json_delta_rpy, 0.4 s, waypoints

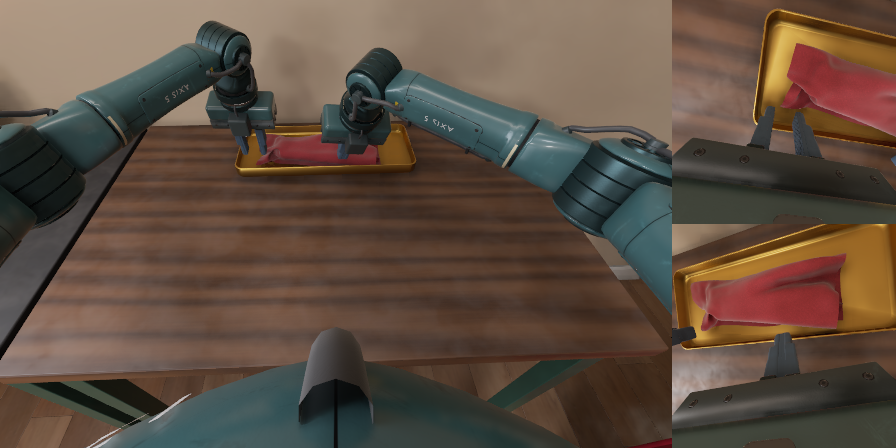R 636 -15 62, 45 18 -88, 14 -98 -13, 0. L 660 166 57, 24 2 -97, 0 -100 -2, 26. Base. Head 0 48. Camera 108 0 436, 67 0 -74, 0 -100 0

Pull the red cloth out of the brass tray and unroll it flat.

{"right": {"position": {"x": 0.4, "y": 3.5, "z": -1.8}, "rotation": {"roll": 1.1, "pitch": -0.3, "yaw": -2.1}}, "left": {"position": {"x": 0.8, "y": -1.9, "z": -2.3}, "rotation": {"roll": -0.5, "pitch": -0.3, "yaw": 2.1}}, "base": {"forward": -0.5, "left": 0.0, "turn_left": 0.0}}
